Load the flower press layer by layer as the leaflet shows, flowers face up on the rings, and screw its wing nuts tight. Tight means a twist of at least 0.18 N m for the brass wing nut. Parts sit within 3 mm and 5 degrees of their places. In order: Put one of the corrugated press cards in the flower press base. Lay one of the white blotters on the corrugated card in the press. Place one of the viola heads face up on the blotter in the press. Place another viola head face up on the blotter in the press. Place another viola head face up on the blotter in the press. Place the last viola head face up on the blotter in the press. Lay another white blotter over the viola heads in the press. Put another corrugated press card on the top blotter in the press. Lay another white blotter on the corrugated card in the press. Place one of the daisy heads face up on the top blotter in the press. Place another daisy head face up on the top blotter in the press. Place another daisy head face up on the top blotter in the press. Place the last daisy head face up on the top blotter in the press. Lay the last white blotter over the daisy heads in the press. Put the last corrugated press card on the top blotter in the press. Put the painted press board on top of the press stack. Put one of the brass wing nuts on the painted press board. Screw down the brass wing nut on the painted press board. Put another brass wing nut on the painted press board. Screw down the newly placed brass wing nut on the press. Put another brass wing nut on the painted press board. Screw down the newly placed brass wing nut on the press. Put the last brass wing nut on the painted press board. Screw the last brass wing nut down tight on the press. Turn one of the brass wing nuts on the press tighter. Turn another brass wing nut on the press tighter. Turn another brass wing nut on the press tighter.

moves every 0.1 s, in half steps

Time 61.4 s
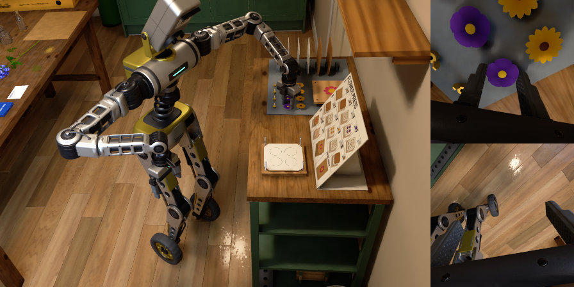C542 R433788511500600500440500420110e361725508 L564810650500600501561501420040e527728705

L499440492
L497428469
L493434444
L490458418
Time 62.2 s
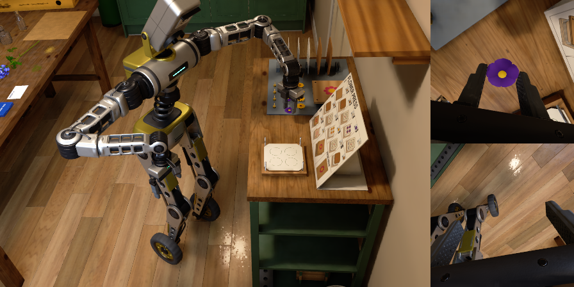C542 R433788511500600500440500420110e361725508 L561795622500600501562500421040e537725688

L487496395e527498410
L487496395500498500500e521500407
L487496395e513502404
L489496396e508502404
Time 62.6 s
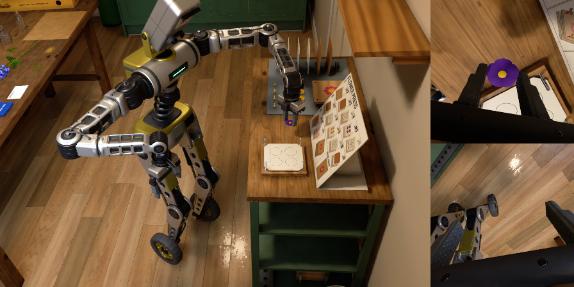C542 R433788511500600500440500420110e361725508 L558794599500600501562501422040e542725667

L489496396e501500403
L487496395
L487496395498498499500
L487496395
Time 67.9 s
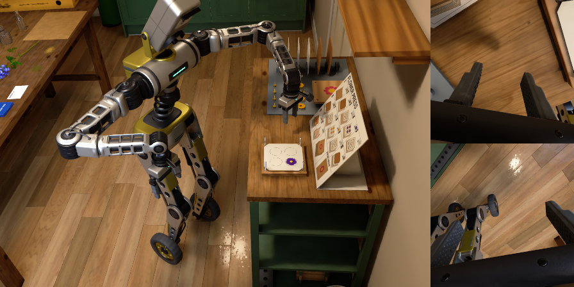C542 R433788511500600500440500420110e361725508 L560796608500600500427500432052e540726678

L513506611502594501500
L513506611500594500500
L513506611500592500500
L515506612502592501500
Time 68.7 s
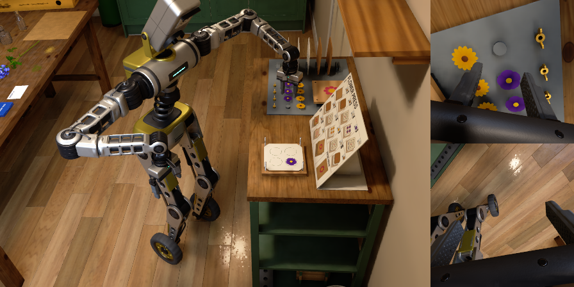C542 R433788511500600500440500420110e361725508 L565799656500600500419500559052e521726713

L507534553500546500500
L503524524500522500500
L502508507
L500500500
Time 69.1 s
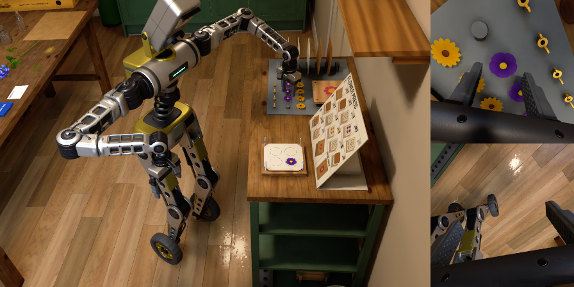C542 R433788511500600500440500420110e361725508 L567804666500600500439500579052e518727715

hold
L500502500
L500514500
L499528502
L499532502
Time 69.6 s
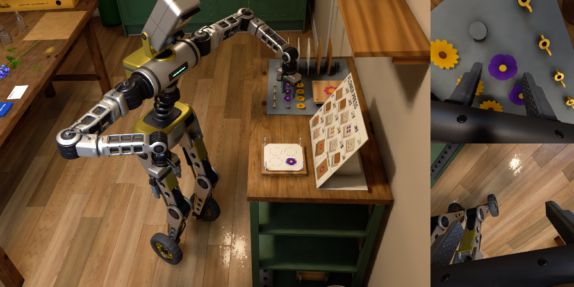C542 R433788511500600500440500420110e361725508 L566806666500600500439500579052e519727714

L500528500
L500516500
hold
hold
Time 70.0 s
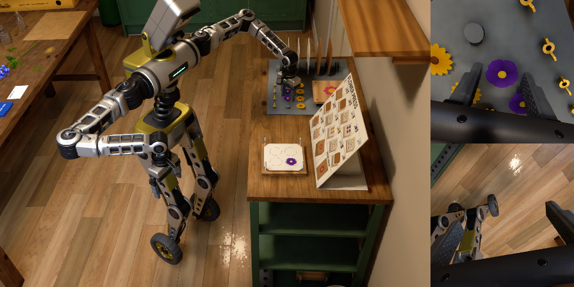C542 R433788511500600500440500420110e361725508 L566811666500600500439500579052e520728714

L500500500500502500487
hold
hold
hold
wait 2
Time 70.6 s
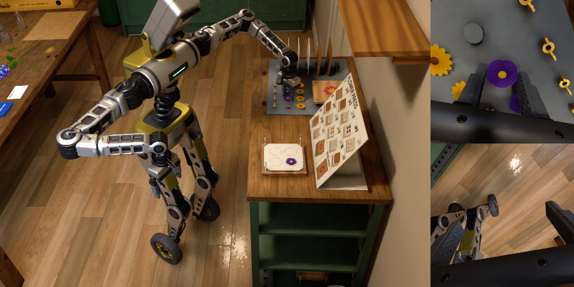C542 R433788511500600500440500420110e361725508 L566811666500600500440500580040e520728714

L500470497
L499440492
L496428471
L493434444
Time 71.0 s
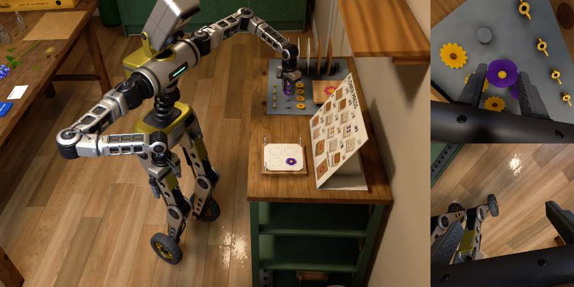C542 R433788511500600500440500420110e361725508 L566801663500600500440500580041e519726715

Re501500498 L490458418502498501500e535490464
L488484403
L487494397500498500500
L487498397
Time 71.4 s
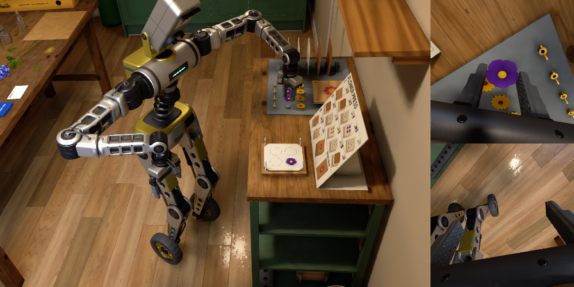C542 R433788511500600500440500420110e361725508 L564795644500600500439500579041e528725704

L487498397
L486498396
L486496396500498500500e537496419
L489496396e533494415
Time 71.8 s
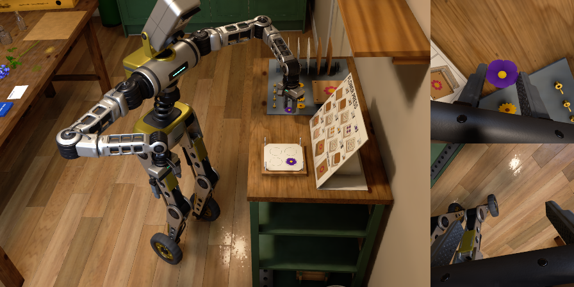C542 R433787511500600500440500420110e361725508 L561794619500600501438499578041e537725688

L489496396e525496411
L487496397e521500410
L487496397e514500407
L486496396498498499500
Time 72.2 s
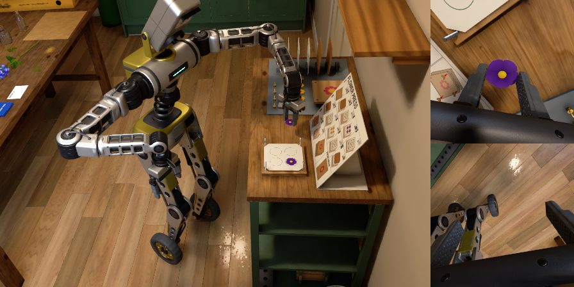C542 R433788511500600500440500420110e361725508 L558793599500600501438499578041e541725667

L487496395
L487498397
L488514406
L489532417
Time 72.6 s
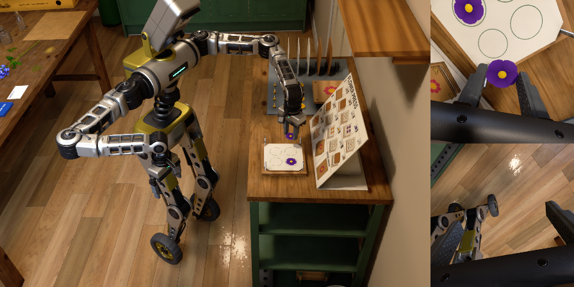C542 R433788511500600500440500420110e361725508 L555795575500600500437500578041e540727646

L494558448e484528439
L498572480
L501560498
L503536503
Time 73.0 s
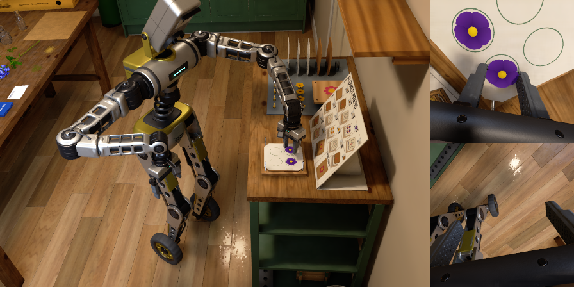C542 R433788511500600500440500420110e361725508 L555807570500600500437500578041e538733637

L502516501
L499506502500498500500
hold
hold
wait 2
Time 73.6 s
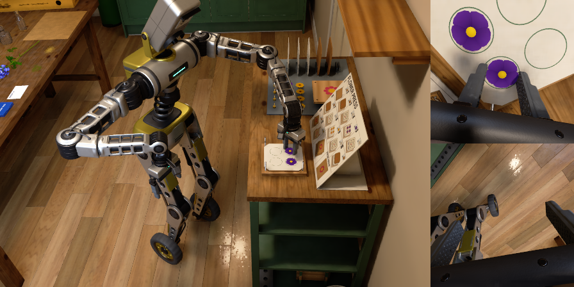C542 R433788511500600500440500420110e361725508 L555809570500600500436500577041e537734637

L500498500500500500512
hold
hold
hold
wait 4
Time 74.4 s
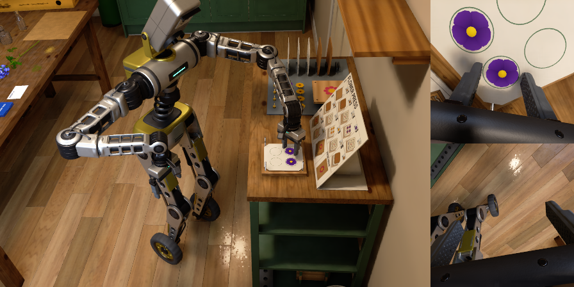C542 R433788511500600500440500420110e361725508 L555809570500600500436500577053e537734637

L502468501
L502436510
L506430539
L509448573e521462578
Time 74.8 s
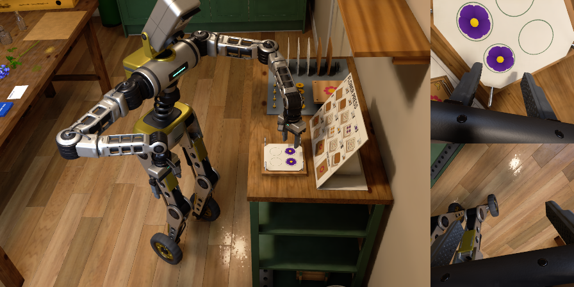C542 R433788510500600500440500420110e361725508 L555798574501600500436500577053e539729643

L514472595499502502500
L512494607
L512506613502502501500
L515508612
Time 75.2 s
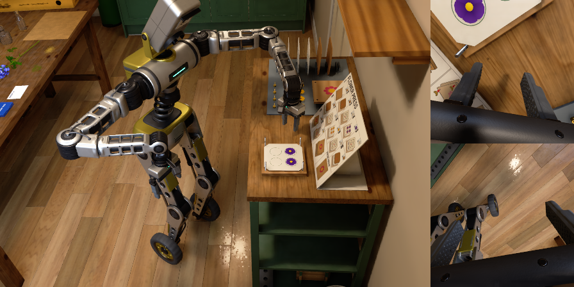C542 R433788511500600500440500420110e361726508 L558795596500600499437501578053e542726665

L515506612e487494599
L513506611e480490598
L513506611500502500500
L513506611
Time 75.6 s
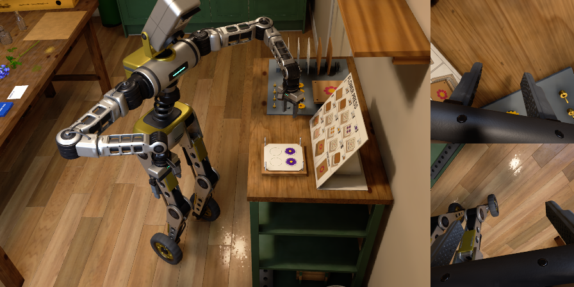C542 R433788511500600500440500420110e361725508 L561796620500600499438501578053e537725687

L513506611
L513506611
L513506611
L513506611502502501500
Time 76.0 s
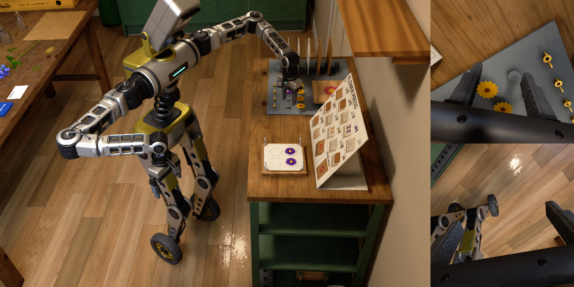C542 R433788511500600500440500420110e361725508 L564798644500600499438501578053e527726705

L513504611
L515504612
L515506612
L513510605
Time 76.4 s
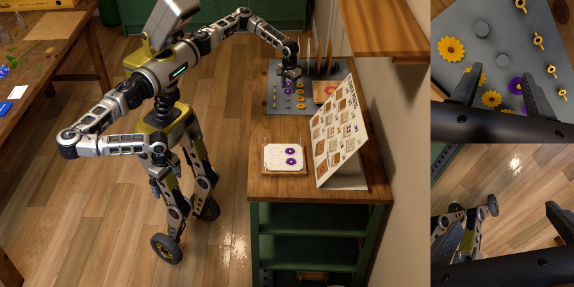C542 R433788511500600500440500420110e361725508 L566799666500600500439500579053e516726717

L511522580501502498500
L507532553
L504524527
hold
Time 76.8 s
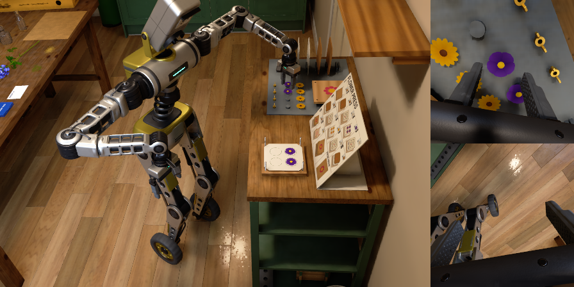C542 R433788511500600500440500420110e361725508 L568804681500600500440500580053e512726720

hold
hold
L500516497
L501530496
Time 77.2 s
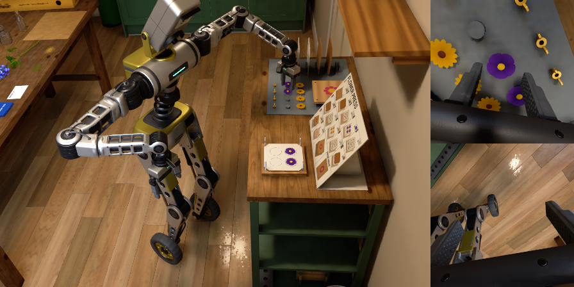C542 R433788511500600500440500420110e361725508 L568806681500600500440500580053e512726720

L503532497
L500526500
L500516500
hold
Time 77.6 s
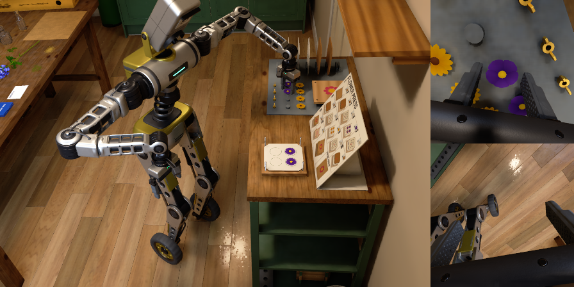C542 R433788511500600500440500420110e361725508 L568811681500600500440500580053e514726719

L500500500
hold
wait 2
L500500500500500500486
hold
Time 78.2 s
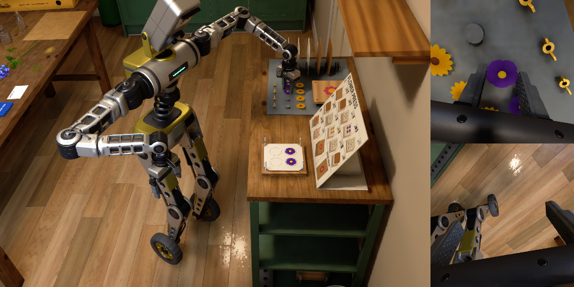C542 R433788511500600500440500420110e361725508 L568811681500600500440500580040e514726719

hold
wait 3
L500468497
L498436490
L491428464
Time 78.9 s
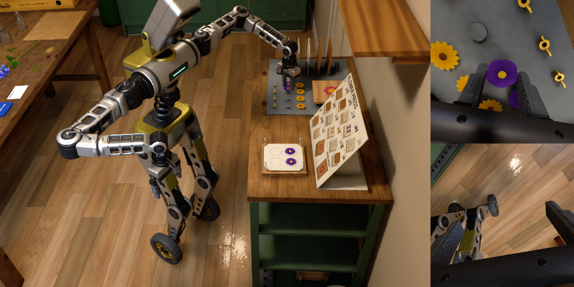C542 R433788511500600500440500420110e361725508 L568804680500600500440500580040e512726720

L483438436
L478462411
L476486398500498500500
L474496391
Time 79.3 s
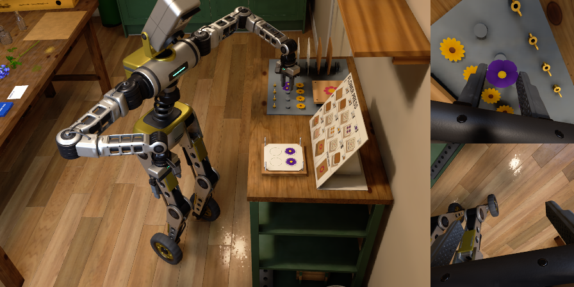C542 R433788511500600500440500420110e361725508 L565795665501600500439500580040e517726716

Re501500498 L473498393e551496446
L473498393e552492439
L476496393e551494433
L473498393499498502500e548498428
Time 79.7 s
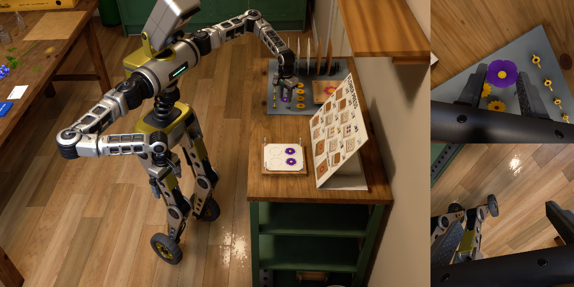C542 R433788511500600500440500420110e361725508 L558795639501600501439500579040e528725703

L474496394e545498423
L474496394e541498417
L473498393500500500500e537500410
L473498393e531498405
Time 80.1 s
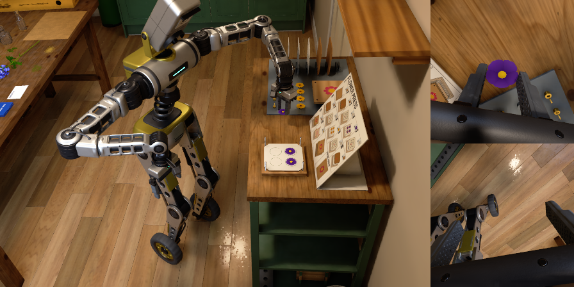C542 R433788511500600500440500420110e361725508 L553794616500600500438500578040e538725685

L474496394
L474496394
L473498393500498500500
L473496393
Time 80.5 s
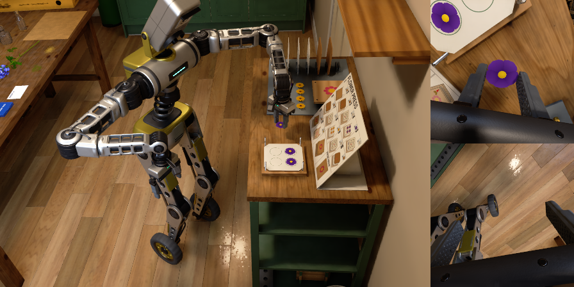C542 R433788511500600500440500420110e361725508 L547793593500600501437499578040e542725663

L474496394
L474496394e486500396
L474500394e477498397
L475510397
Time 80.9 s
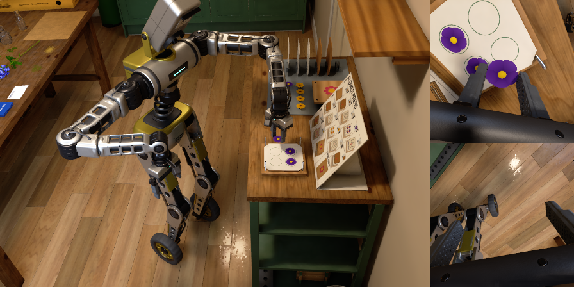C542 R433788511500600500440500420110e361725508 L542793572500600501437499578040e539726640

L477526407497498500500
L485554440
L495574475
L501566496
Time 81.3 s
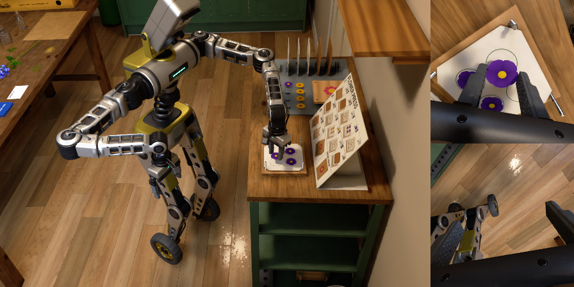C542 R433788511500600500440500420110e361726508 L538803556500600501436499577040e533733626

L500540500
L500518500
hold
hold
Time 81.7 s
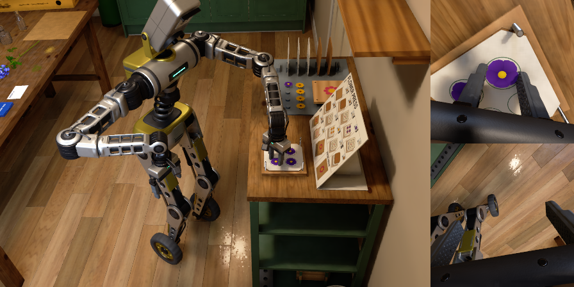C542 R433788511500600500440500420110e361725508 L538809556500600500436500577040e532736625

hold
L500500500500500500512
hold
hold
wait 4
